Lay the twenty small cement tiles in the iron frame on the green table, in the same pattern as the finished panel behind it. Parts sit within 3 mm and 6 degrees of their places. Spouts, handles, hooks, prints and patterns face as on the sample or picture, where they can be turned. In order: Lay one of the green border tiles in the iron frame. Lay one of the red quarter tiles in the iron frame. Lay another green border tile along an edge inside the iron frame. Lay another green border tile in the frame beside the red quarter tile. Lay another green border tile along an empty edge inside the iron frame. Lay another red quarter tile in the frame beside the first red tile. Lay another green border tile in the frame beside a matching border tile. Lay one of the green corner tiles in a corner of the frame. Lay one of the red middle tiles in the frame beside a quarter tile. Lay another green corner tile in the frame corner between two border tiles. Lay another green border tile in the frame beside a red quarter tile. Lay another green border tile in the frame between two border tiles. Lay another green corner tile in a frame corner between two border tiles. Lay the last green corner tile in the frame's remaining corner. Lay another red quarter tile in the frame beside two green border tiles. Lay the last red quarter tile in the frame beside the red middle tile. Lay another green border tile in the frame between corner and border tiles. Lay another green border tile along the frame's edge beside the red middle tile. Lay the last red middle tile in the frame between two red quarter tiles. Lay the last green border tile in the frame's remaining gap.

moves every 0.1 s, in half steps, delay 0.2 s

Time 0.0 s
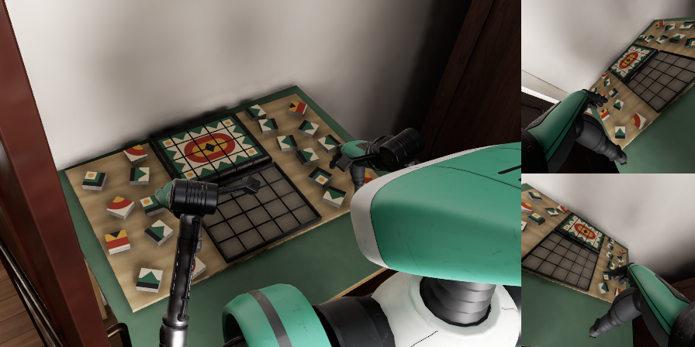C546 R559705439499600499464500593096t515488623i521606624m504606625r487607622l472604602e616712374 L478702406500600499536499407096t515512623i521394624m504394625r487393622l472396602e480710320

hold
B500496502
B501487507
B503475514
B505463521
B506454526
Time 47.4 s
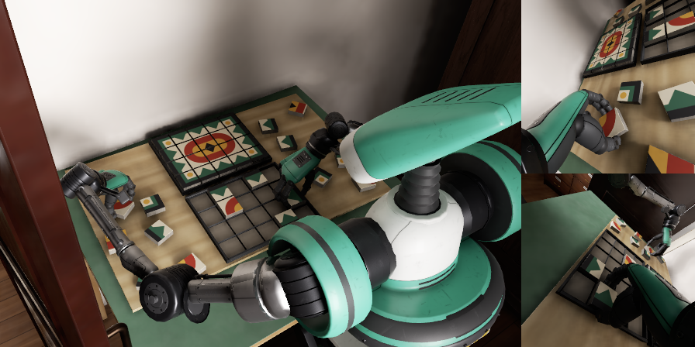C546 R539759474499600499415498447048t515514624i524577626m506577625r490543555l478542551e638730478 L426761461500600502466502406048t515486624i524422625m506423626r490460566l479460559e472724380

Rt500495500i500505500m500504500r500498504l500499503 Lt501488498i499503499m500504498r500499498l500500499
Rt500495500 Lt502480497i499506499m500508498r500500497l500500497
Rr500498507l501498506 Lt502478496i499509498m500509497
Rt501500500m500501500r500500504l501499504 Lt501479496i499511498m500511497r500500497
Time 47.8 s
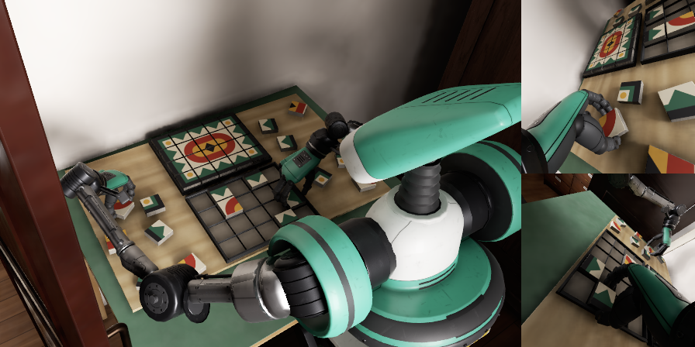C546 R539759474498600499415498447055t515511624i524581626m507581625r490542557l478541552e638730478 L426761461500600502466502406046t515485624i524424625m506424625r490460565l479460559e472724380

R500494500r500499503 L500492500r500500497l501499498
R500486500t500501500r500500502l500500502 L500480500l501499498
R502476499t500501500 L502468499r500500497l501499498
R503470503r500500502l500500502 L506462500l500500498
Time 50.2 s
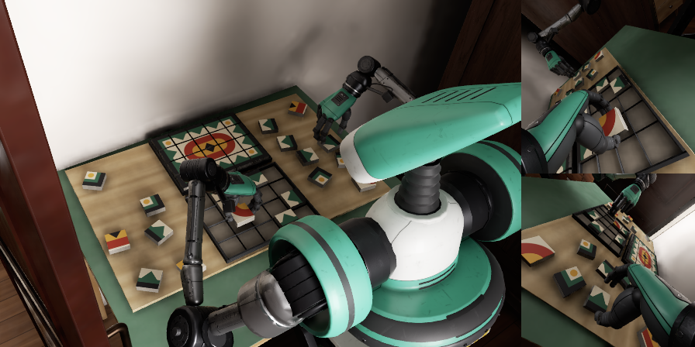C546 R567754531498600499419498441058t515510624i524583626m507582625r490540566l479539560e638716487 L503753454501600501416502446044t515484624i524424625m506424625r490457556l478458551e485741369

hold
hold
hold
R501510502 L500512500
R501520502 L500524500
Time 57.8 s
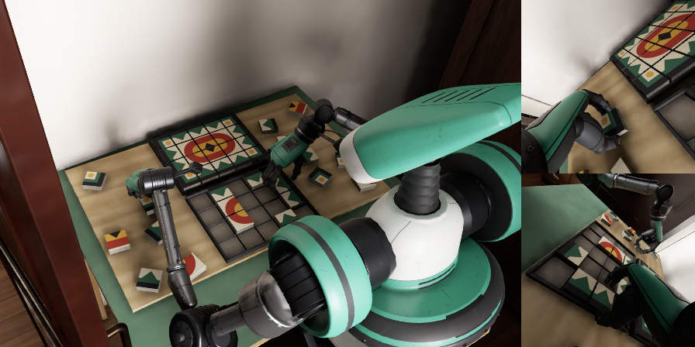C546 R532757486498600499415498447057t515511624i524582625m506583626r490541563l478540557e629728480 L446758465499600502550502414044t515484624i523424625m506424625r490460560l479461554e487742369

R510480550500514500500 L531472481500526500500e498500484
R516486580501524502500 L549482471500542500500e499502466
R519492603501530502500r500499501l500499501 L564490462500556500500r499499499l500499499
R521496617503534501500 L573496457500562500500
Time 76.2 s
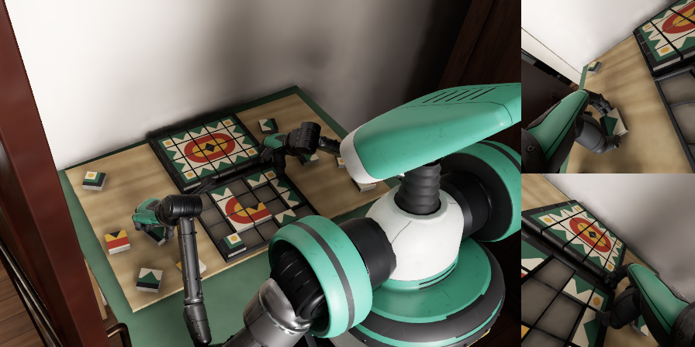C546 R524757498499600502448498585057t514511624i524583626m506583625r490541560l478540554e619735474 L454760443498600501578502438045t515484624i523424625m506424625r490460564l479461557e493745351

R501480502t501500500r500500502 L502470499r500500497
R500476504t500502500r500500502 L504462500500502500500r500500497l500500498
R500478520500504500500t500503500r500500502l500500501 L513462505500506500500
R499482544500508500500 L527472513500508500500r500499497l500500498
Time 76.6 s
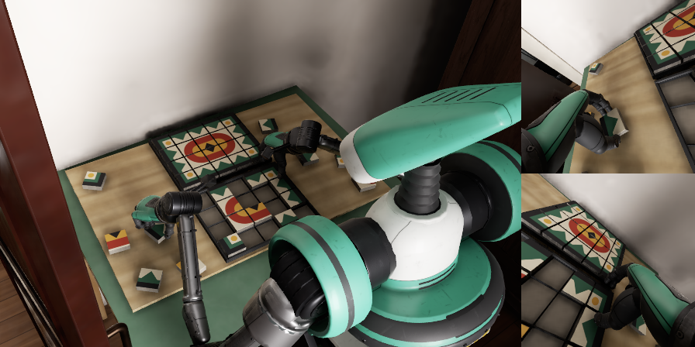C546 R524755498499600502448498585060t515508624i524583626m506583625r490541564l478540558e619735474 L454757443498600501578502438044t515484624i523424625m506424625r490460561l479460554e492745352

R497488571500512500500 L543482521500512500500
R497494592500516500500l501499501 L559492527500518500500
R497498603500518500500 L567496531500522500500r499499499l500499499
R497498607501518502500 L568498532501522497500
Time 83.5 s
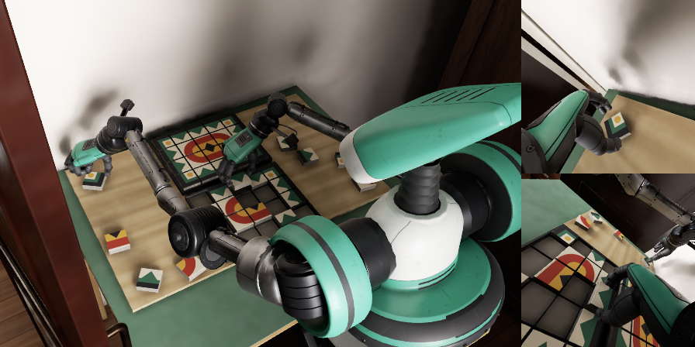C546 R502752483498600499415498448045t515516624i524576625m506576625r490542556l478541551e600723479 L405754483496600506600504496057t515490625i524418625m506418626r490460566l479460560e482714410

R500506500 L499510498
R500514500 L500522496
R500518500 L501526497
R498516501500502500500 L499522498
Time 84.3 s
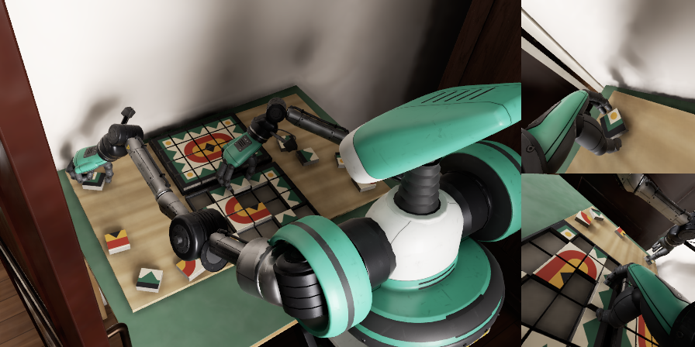C546 R501757483498600499414498449045t515516624i524576625m506576625r490542556l478541551e600725478 L405760482496600506600504496057t515490625i524418625m506418626r490460566l479460560e483716409

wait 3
Rt501511499i500495500m500495499 Lt500495500i500505500m500505500
Rt501500500i500499500m500499500
Rt500499500i500501500m500501500 Li500505500m500505500
Rt500498500i500501500m500501500 Lt500496500i500505500m500505500
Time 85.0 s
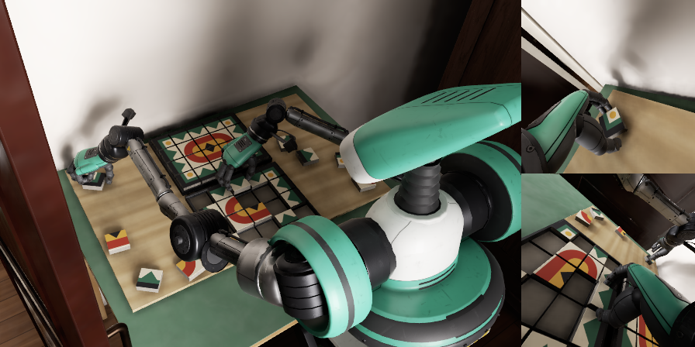C546 R501757483499600499414498449045t515516624i524576625m506576625r490542556l478541551e600725478 L405761482496600506600504496057t515489625i524418625m506418626r490460566l479460560e483716409

Rt500498500i500502500m500502500 Lt500501500i500505500m500506500
Rt500497500i500503500m500503500 Lt500497500i500501500m500502500
Rt500495500i500505500m500505500r500499504l500499502 Lt501488498i499503499m500504498r500500498l500500498
Rt500494500l500498505 Lt501479497i499506499m500506498r500500497
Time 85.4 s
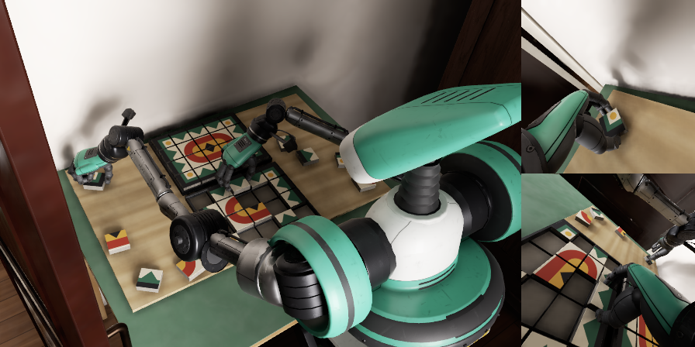C546 R501757483499600499414498448049t515514624i524578626m507578626r490542556l478541551e600725478 L405761482496600506600504496047t515486625i524424625m506424626r490460566l479460560e483716409

Rt500494500r500499507 Lt501478496i499508499m500508497l501500497
Lt501479496i499511498m499511497r500500497
R502498499r500500504l501500502 L500492500m499512497r500500497l501500498
R502490499l501500502 L500480500r500500497l500500498
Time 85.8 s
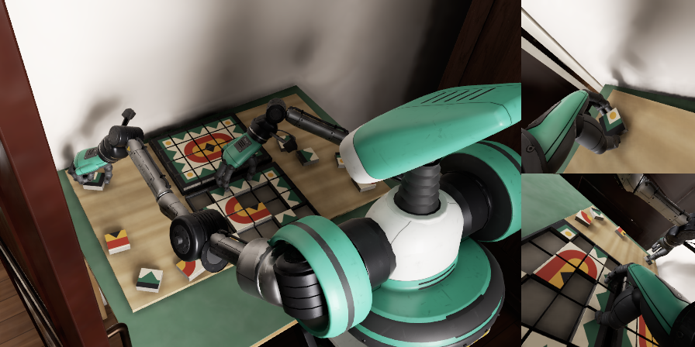C546 R501757483498600499414498449057t515511624i524583626m507583626r490541561l478539555e600725478 L405761482496600506600504496045t515484624i523423625m507423625r490460564l479460558e483716409

R503482501t500499500r500500502 L500466500m500511497r500500497l500500498
R503474501t500502500l500500502 L502458499500502500500
R511476506500502500500 L512460497500512500500r500500497l500500498
R526482515500504500500t500503500r500500501 L525470498500526500500
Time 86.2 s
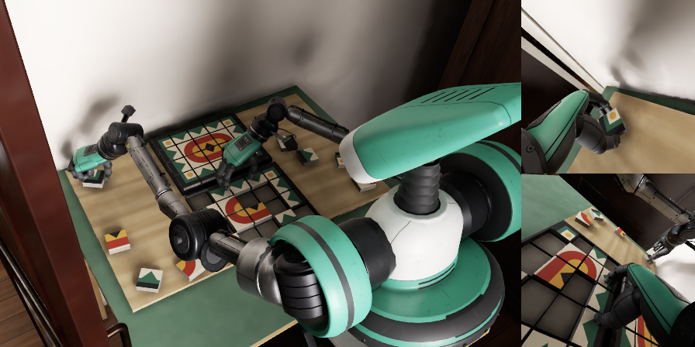C546 R502755483498600499414498449060t515508624i524583626m507583626r490541565l479539558e600724478 L405757482496600506600504496044t515484624i523424625m506424625r490460561l479460555e483716409

R541490526500506500500 L538482497500542500500r500499498l500499498e493542453
R553496534500510500500 L549490497500556500500
R559498538500512500500 L555494497500562500500
R563500537500510500500 L558496498500566500500r499499499l500499499
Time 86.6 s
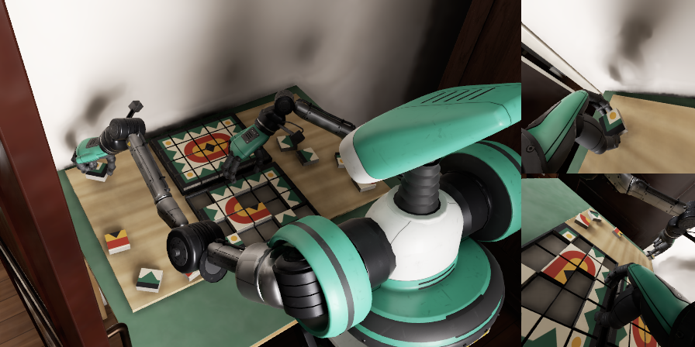C546 R507751486498600499413498451058t515510624i524583626m507583626r490541566l478539559e605724480 L410751482497600507597504478044t515484624i523424625m506424625r491460558l479460553e482721403

R562498539500510500500 L558498498500566500500
R562500539499510498500 L558498498501566497500
R562498539499510498500e557496507 L558498498501566497500t501479496r500499499
R562498539500512500500e557494507 L558498498500566500500
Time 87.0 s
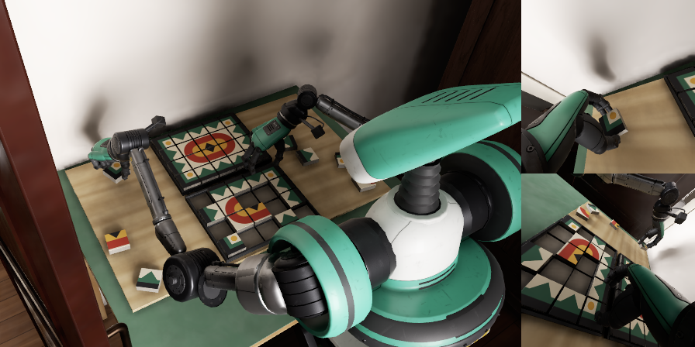C546 R520751495498600499409498459058t515511624i524583626m507583626r490541566l478539559e617726482 L423750482500600507576505435044t515484624i523424625m506424625r490459557l478459552e481729392

R561500537500512500500 L558498498500566500500
R563500537500510500500 L558498498499566498500
R562498539500510500500 L558496500501566497500
R562500539499510498500 L558496500501566497500
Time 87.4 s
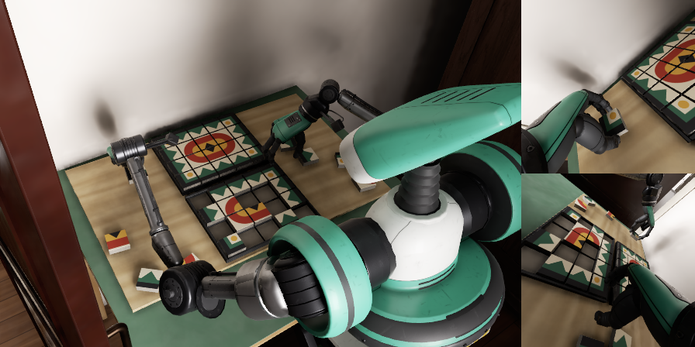C546 R534751503498600499406498467058t515511624i524583626m507583626r490541566l478539559e630725483 L435750481503600506536504407044t515484624i523424625m506424625r490458556l478459551e480731387

R562500539499510498500 L556496500500566500500
R562500539500512500500 L556496500500566500500
R561498537500512500500 L558496500499566498500
R561498537502510499500 L560498499499566498500
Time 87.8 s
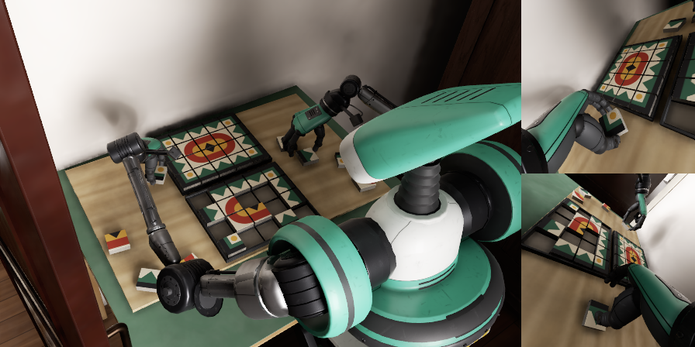C546 R547751512498600499403498474058t515511624i524583626m507583626r490541566l478539559e640724482 L448749481505600503487504401044t515484624i523424625m506424625r490458556l478459551e479729388

R561500537500510500500 L558498500499566498500
R562500539500510500500 L556496500500566500500
R553500534499510498500 L550496501500558500500
R541500526499508498500 L540496498499544498500
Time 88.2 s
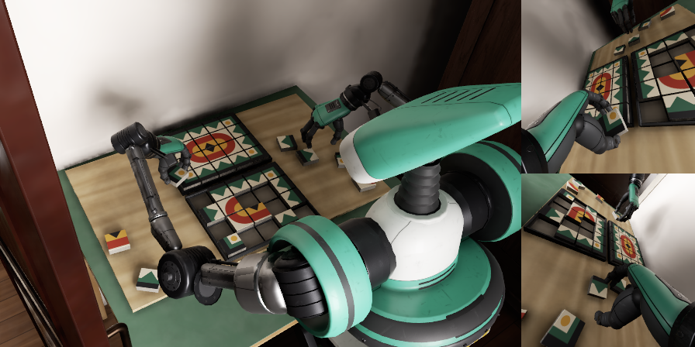C546 R561751521498600500402498482058t515511624i524583626m507583626r490541566l478539559e650722480 L461749481507600500441504419044t515484624i523424625m506424625r490458556l478459551e479725394

R528500516500504500500 L525498498499528498500
R514498507 L513498499500514500500
hold
R500500500
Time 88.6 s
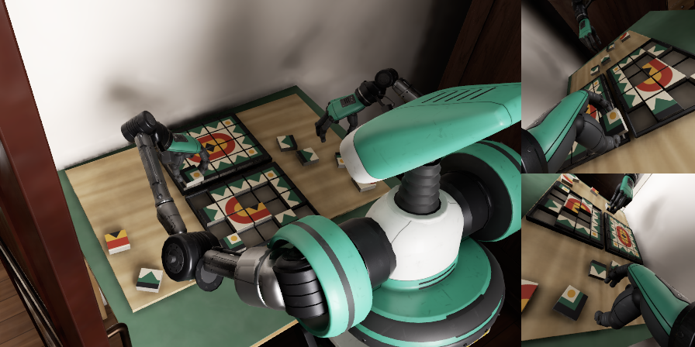C546 R569751526498600499401498488058t515511624i524583626m507583626r490541566l478539559e655720479 L469749481507600498418504443044t515484624i523424625m506424625r490458556l478459551e480722400

hold
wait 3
B496500500
B484500500
B470500500
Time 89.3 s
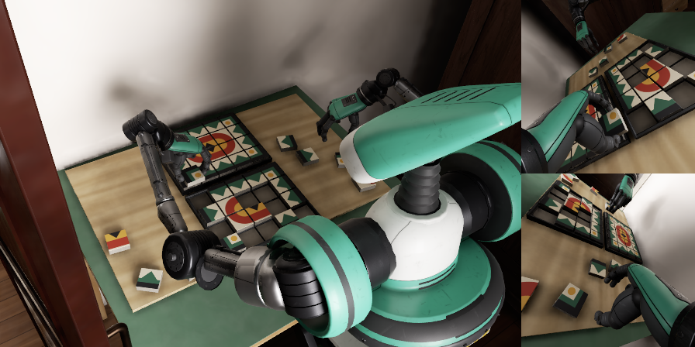C546 R570751527498600500401498488058t515511624i524583626m507583626r490541566l478539559e655720479 L470749481507600498416504446044t515484624i523424625m506424625r490458556l478459551e480722401

B465500501
B471500501
hold
hold
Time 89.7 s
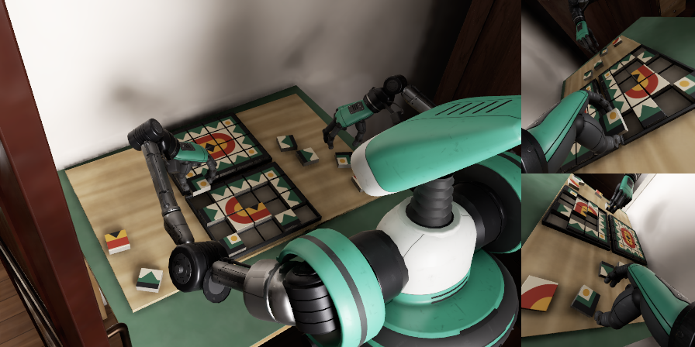C546 R576751518498600500401498488058t515511624i524583626m507583626r490541566l478539559e661720470 L476749472507600498416504446044t515484624i523424625m506424625r490458556l478459551e486722392

hold
hold
hold
hold
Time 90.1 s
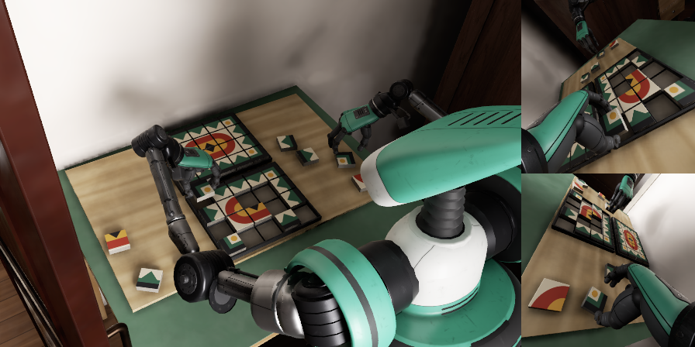C546 R577752516498600499401498488058t515511624i524583626m507583626r490541566l478539559e663720467 L477750470507600497416504445044t515484624i523424625m506424625r490458556l478459551e487722389

hold
hold
hold
hold
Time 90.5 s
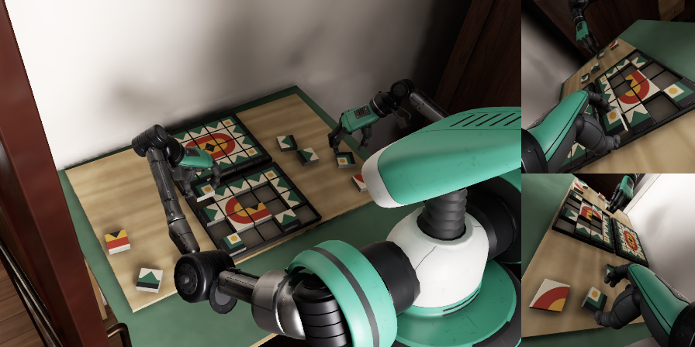C546 R578751515498600500401498488058t515511624i524583626m507583626r490541566l478539559e663720467 L477748468506600498416504446044t515484624i523424625m506424625r490458556l478459551e487722389

R502506499 L500504500
R501518502500502500500 L499514503500502500500
R499526503 L500522504
R501530502 L500524504500502500500
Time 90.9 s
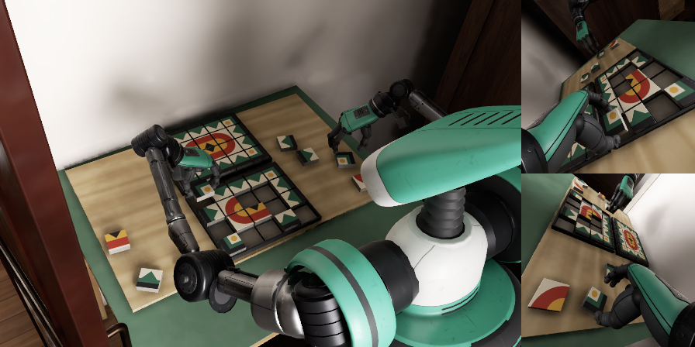C546 R578752515498600500401498488058t515511624i524583626m507583626r490541566l478539559e663720467 L477749469507600498416504446044t515484624i523424625m506424625r490458556l478459551e488722389

R500530500 L501524502
R499526498 L500522500
R501520497 L501518497
R500514500 L502510499
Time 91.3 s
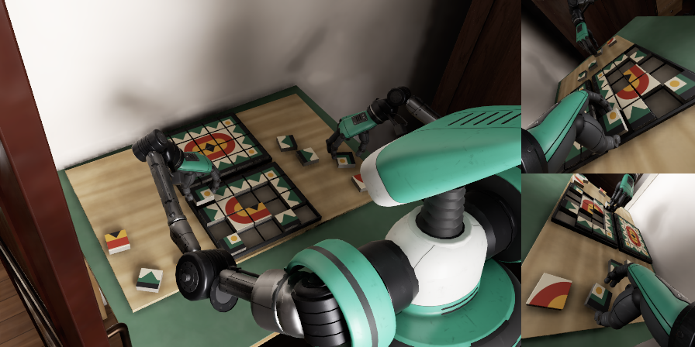C546 R577758516498600499401498489058t515511624i524583626m507583626r490541566l478539559e662722466 L477754470507600497415504447044t515484624i523424625m506424625r490458556l478459551e488722390

R500506500 L500504500
R500502500
hold
hold
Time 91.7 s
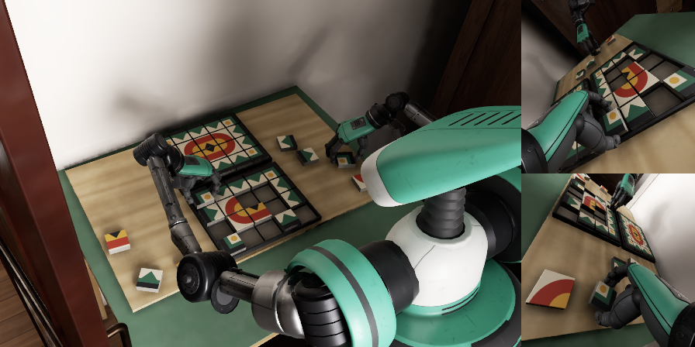C546 R577761516498600499401498489058t515511624i524583626m507583626r490541566l478539559e662723465 L477757470507600498415504447044t515484624i523424625m506424625r490458556l478459551e489723389

hold
L500498500
L500494500
L499494498
hold
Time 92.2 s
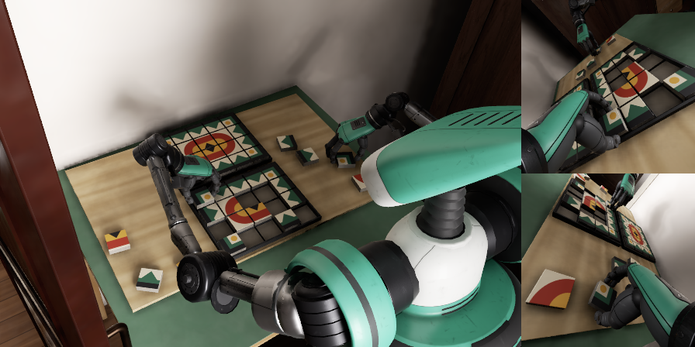C546 R577762516498600500401498489058t515511624i524583626m507583626r490541566l478539559e662723465 L477757470507600498415504447044t515484624i523424625m506424625r490458556l478459551e489723389

L501500497
hold
L500502500
L500500500
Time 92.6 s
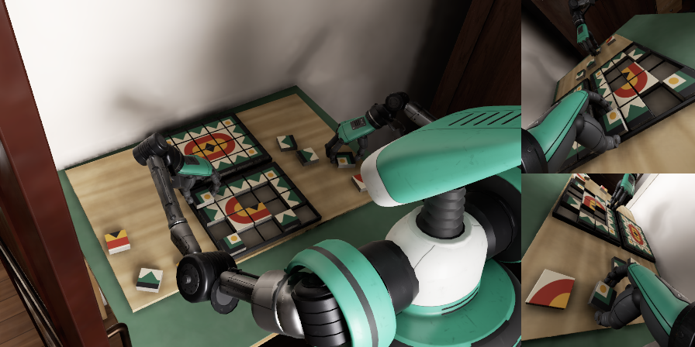C546 R577762516498600500401498489058t515511624i524583626m507583626r490541566l478539559e662723465 L477757469507600497415504447044t515484624i523424625m506424625r490458556l478459551e489723389

hold
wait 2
Rt500505500i500495500m500495500 Lt500489499i500505500m500505499
Lt499500500i500501500m500501500
Ri500495500m500495500 Lt500501500i500499500m500499500
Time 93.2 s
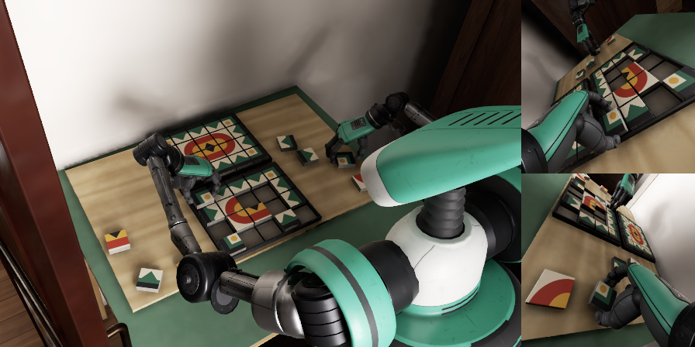C546 R577762516498600500401498489057t515511624i524583626m507583626r490541566l478539559e662723465 L477757469507600497415504447044t515484624i523424625m506424625r490458556l478459551e489723389

Rt500504500i500495500m500494500 Lt500501500i500498500m500498500
Rt500499500i500495500m500494500 Lt500501500i500497500m500497500
Rt500502500i500498500m500498500 Lt500502500i500497500m500497500
Rt500511498i499496499m500497498r500500498l501500499 Lt500504500i500496500m500495500r500501504l500501502
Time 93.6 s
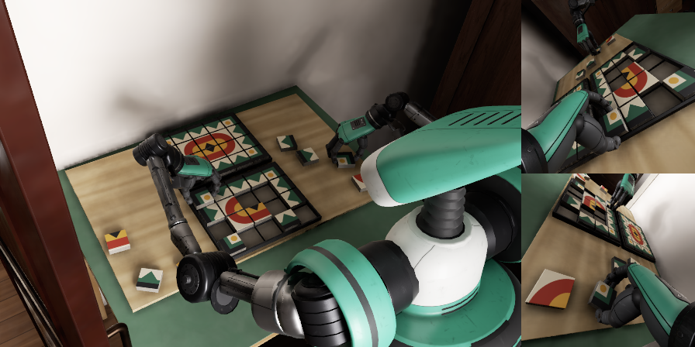C546 R577762516498600500401498489048t515515624i524577626m507577626r490541566l478539559e662723465 L477757469507600497415504447049t514486625i523422625m506422625r490458556l478459551e489723389

Rt501521497i499494499m499494498r500500497l501500497 Lt501503500l501503503
Rt501522496i499492498m499492497 Li500497500r500503505l500502505
Rt502521496i499489498m499489497r500500497 Lr500501505
R500492500r500500497l501501498 L500496500r500500504l500500503
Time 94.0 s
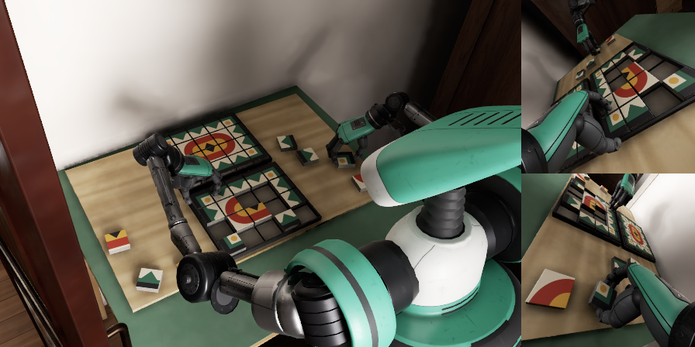C546 R577762516498600500401498489046t515516624i524576625m506577625r490541564l479539558e662723465 L477757469507600497415504447056t515490625i524419625m507418625r490459560l479461554e489723389

R500478500l501501498 L500488500r500499504
R499466498500502500500t501521496r500500497l501501498 L501482497t500499500r500500502l501500502
R498460494500504500500l500500498 L500478494r500500502
R490462480500510500500 L499478481500498500500l500500502
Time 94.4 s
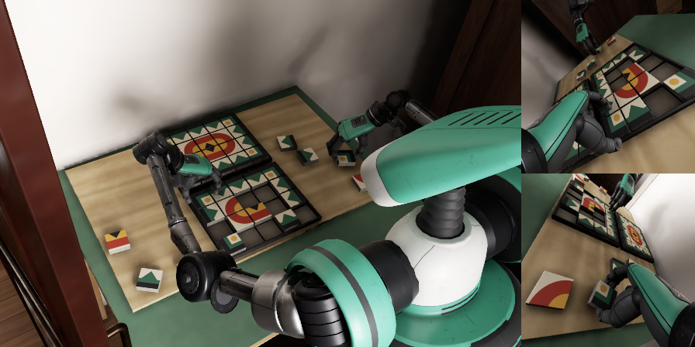C546 R577760516498600499401498489045t515516624i524576625m506576625r490541561l479540555e662722466 L477756470507600497415504447057t515490625i524417625m507417625r490460564l478461557e489723389

R478470462500522500500r500501497l500500498 L498482464501494502500
R466482438500536500500 L500490442501492502500l500500501
R454490420500548500500 L498496423503490501500
R447496409500554500500r500501498l500501499 L497498415503488501500
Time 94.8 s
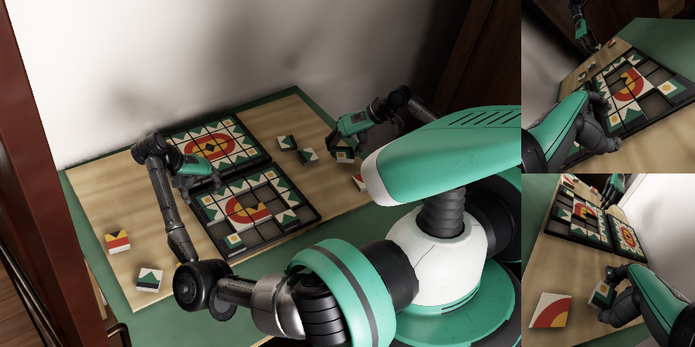C546 R574752510498600500400498502045t515516624i524576625m506576625r490541558l479540553e664721465 L477751464506600498417504445057t515489625i523417625m507417625r490460566l478461559e487725385

R444500406500556500500 L496500413501488502500
R444500406499558503500 L496502413501488502500e490516402
R444500408499558503500 L498504412500488500500e487502395
R444500408500558500500 L498504412500488500500
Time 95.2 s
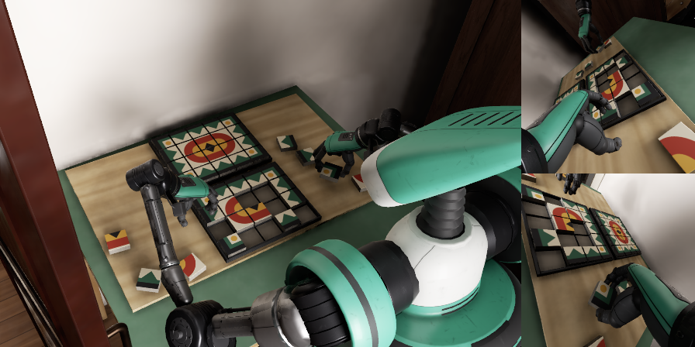C546 R564751493499600501407499536045t515516624i524576625m506576625r490542556l478541551e666724462 L476751448504600500421503439056t515489625i523417625m507417625r490460566l478461560e486733366

R443498411500556500500 L497506415501488502500
R450500421500550500500 L498510423501490502500
R461502438500540500500 L499512440498492501500
R475502461500526500500 L499512461
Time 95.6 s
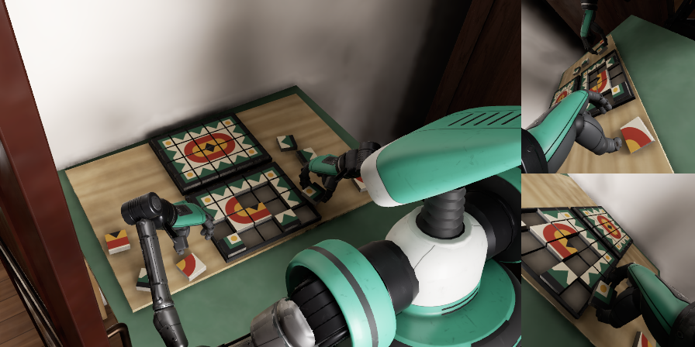C546 R550751471498600501433498574045t515516624i524576625m506576625r490542556l478541551e649736459 L476752427502600502428502431056t515489625i523417625m507417625r490460566l478461560e485734344

R490504480500514500500 L499510481500498500500
R498504494 L500506496
hold
L500500500
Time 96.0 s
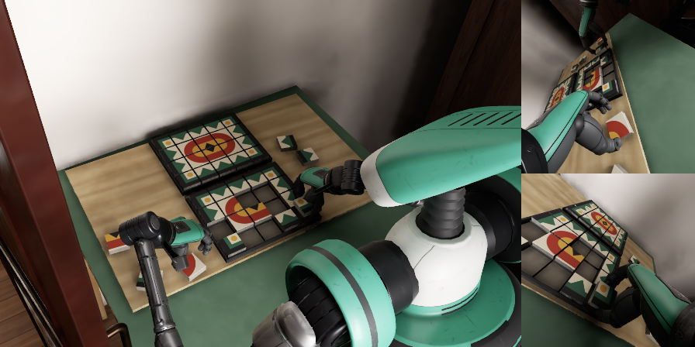C546 R546752463498600502447498585045t515516624i524576625m506576625r490542556l478541551e636742456 L476754420501600502430502429056t515489625i523417625m507417625r490460566l478461560e488734334

R500498500
hold
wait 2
R500508500 L499510498
R498514501 L500520496
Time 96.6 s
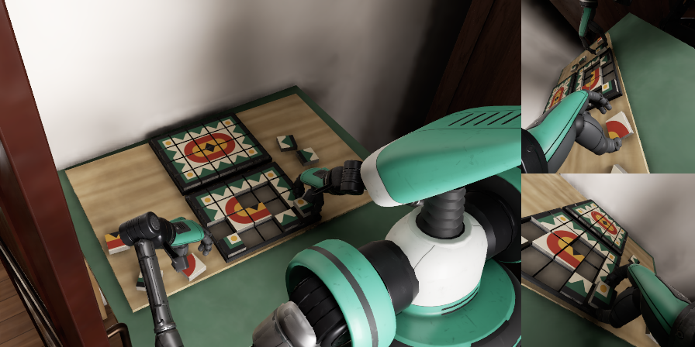C546 R546752463499600502447498585045t515516624i524576625m506576625r490542556l478541551e636742456 L476754420501600502430502429056t515489625i523417625m507417625r490460566l478461560e489734334

R500518500 L501522497500502500500
R500516500500498500500 L500520500
R500512500 L500516500
R500506500 L500510500
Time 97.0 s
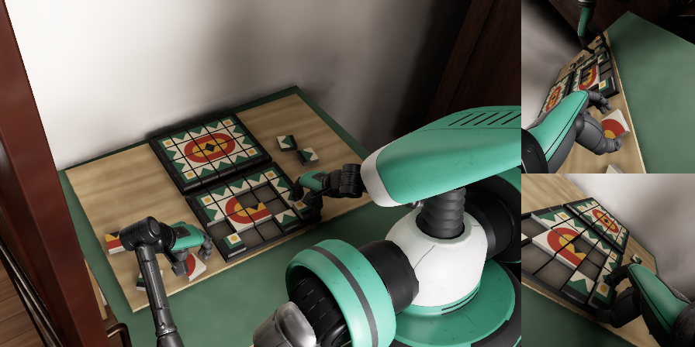C546 R546755463499600502447498585045t515516624i524576625m506576625r490542556l478541551e637742455 L476758419501600502429502429056t515489625i523417625m507417625r490460566l478461560e490735333

R500502500 L500504500
hold
hold
hold
hold
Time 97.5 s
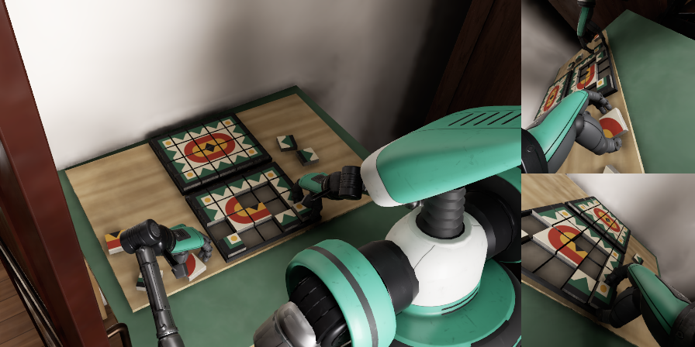C546 R546757463499600502446498584045t515516624i524576625m506576625r490542556l478541551e638742454 L476760420501600502429502429056t515489625i523417625m507417625r490460566l478461560e490735333

Rt500511498i500494499m500495499 Lt500495500i500505500m500505500
Rt499500500i500499500m500499500
Rt500499500i500501500m500501500 Li500505500m500505500
R500500500t500499500i500502500m500502500 Lt500496500i500505500m500505500
Rt501499500i500503500m500503500 Lt500501500i500505500m500505500
Rt500498500i500503500m500503500 Lt500497500i500501500m500501500
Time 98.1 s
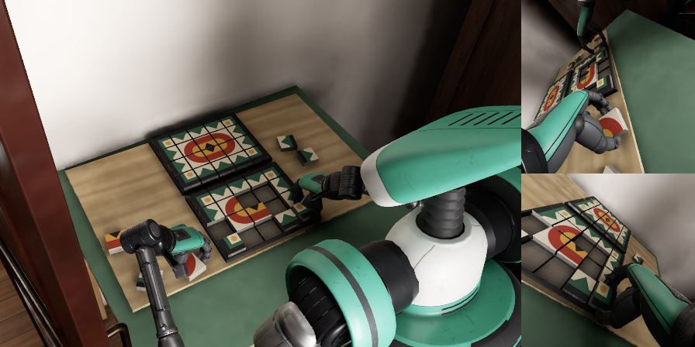C546 R546757463499600502446498584049t515514624i524577625m506577625r490542556l478541551e638742454 L476760420501600502429502429048t515485625i524422625m506422625r490460566l478461560e490735333

Rt500496500i500504500m500505500r500499504l500500502 Lt500489499i500503500m500503499r500500498l500500498
Rt500497500l500499503 Lt501479497i499506499m500506498r500500497l501500497
Rr500499507l501497504 Lt501478496i499508499m499509498
Ri500501500r500499505l501499505 L502500499t502478495i499511498m499511497r500500497l501499497
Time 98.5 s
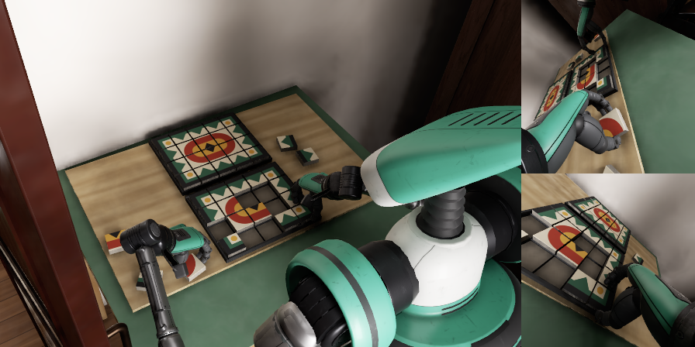C546 R546757463499600502446498584055t515512624i524581625m506581625r490541558l478541552e638742454 L476760420501600502429502429046t515485625i524423625m507423625r490460565l478461559e490735333

R502494499r500499504 L502494499i499512498m499512497r500500497
R502484499l500500503 L500482500m500512497l501500498
R500476500r500500502 L500470500r500500497l500500498
R503468501l500500502 L503462503500498500500
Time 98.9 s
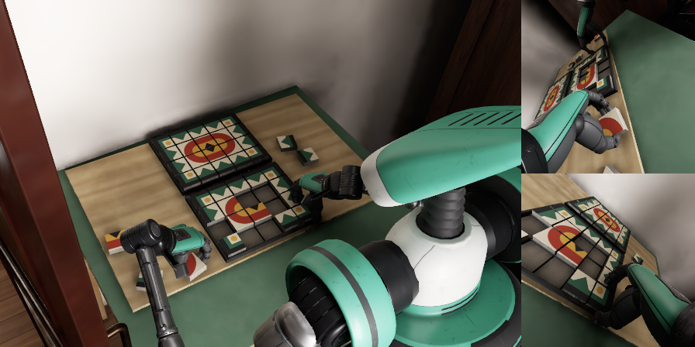C546 R546757463499600502447498584057t515511624i524582625m506583625r490540564l479539557e638742455 L476760419501600502429502429044t515483624i523423625m506423625r490460562l479460555e490735332

R512466508500502500500 L513462516500488500500t501479496r500500497l500500498
R526466520500504500500l500500501 L526472537500476500500
R541468531500504500500 L544482558500464500500r500499498l500499498
R555470538499506498500 L555488575500452500500
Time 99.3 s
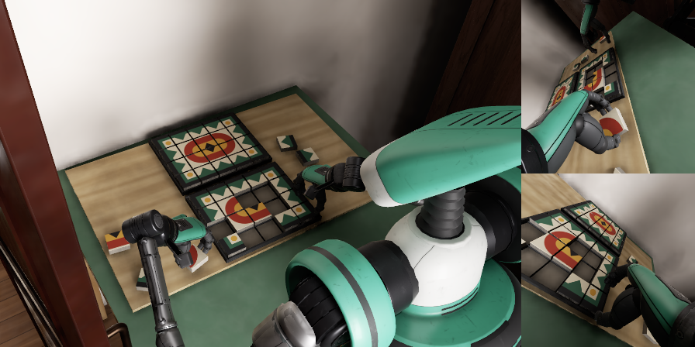C546 R547750465499600502447498585058t515511624i524582625m506583625r490540566l479539560e636741456 L478752422501600502434502425044t516483624i523424625m506424625r490460559l479460553e488734334

R562474544500506500500 L563494584500444500500e518528544
R565480547500506500500 L565496588502442499500r499499499l500499499e524532557
R565488547500508500500e566476503 L566496590502442499500e528532566
R562496546500508500500 L567496589502442499500e533528579
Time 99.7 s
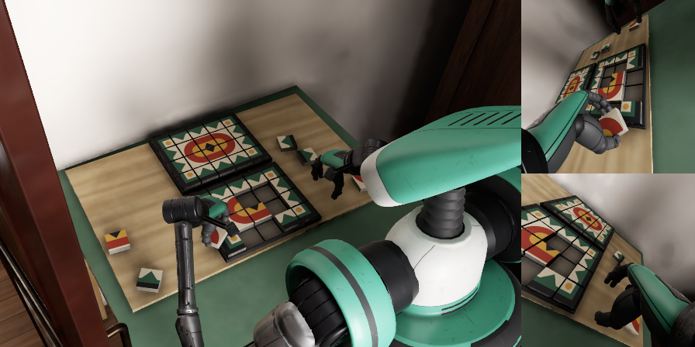C546 R559743473498600502451498587058t515511624i524582625m506583625r490540566l479539560e644739458 L490751438501600501465501406044t515483624i523424625m506424625r491459557l478459551e491738341

R562506546502506499500 L567496589503442501500r500498499e539526588
R562516546502506499500 L567496589503444501500e547522597
R562524546500508500500 L567496589502444499500e555514601
R562532546500508500500 L567498587500442500500e558502602
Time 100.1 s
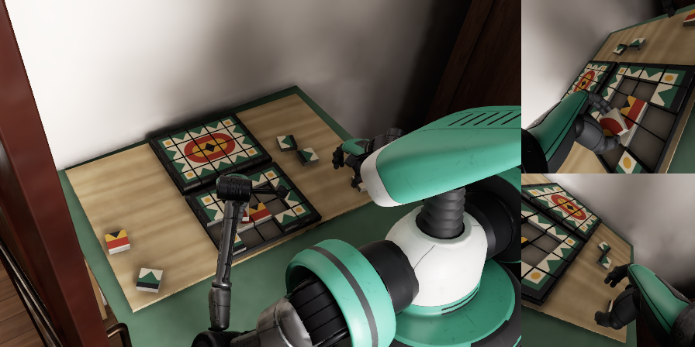C546 R573744484499600502456498590058t515511624i524582625m506583625r490540566l479539560e660734457 L504751458500600501508501400044t515483624i523424625m506424625r490458556l478458551e497744358

R556534542500506500500 L560500577501450502500e535486589
R544534532500504500500 L549504560501462502500e510474570
R527528519 L530506540500474500500e495474545
R513520510502502499500 L512504519502486499500e491482521
